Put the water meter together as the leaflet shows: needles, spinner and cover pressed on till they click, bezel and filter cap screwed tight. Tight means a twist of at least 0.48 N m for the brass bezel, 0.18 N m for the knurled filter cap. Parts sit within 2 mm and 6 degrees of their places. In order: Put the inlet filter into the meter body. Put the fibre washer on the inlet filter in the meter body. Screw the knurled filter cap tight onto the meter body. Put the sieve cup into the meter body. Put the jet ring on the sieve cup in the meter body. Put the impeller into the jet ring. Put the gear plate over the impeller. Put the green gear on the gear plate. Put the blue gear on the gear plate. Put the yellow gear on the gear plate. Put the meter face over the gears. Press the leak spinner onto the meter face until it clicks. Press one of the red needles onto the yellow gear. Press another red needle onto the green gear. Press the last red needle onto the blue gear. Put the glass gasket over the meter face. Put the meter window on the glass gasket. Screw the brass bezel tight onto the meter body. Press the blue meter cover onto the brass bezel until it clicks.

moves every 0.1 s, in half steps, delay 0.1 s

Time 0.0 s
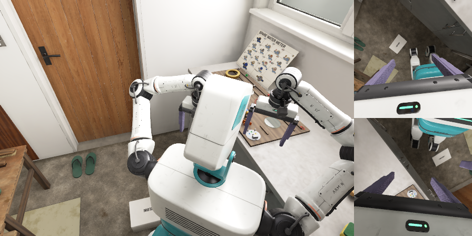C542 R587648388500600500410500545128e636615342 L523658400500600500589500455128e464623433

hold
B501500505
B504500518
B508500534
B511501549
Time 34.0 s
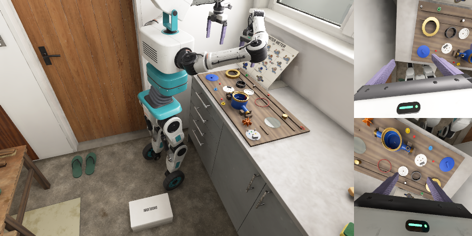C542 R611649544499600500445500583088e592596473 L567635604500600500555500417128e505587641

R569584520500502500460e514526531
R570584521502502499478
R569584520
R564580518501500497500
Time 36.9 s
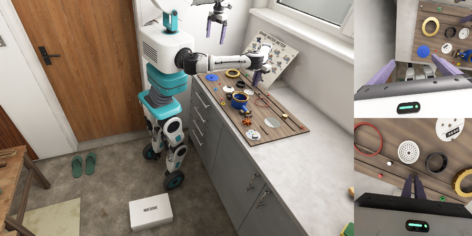C542 R638694552500600500446500584009e599615489 L567635604500600500555500417128e505587641

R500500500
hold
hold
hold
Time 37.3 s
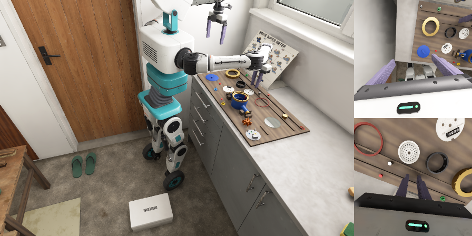C542 R638694552500600500446500584027e599615489 L567635604500600500555500417128e505587641

R500498500
R500492500
R500482500
R500470500
R500462500
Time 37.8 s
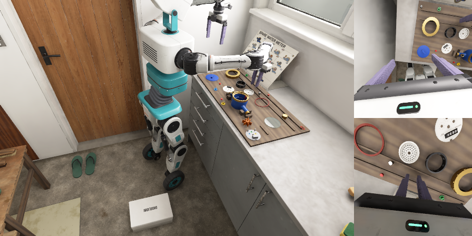C542 R638691552500600500446500584027e599615489 L567635604500600500555500417128e505587641

R500466500
R500476500e498484501
R500488500
hold
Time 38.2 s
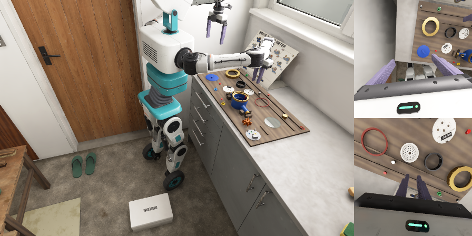C542 R638684552500600500446500584027e598611489 L567635604500600500555500416128e505587641

hold
hold
R502500490
R503498476
R506494452
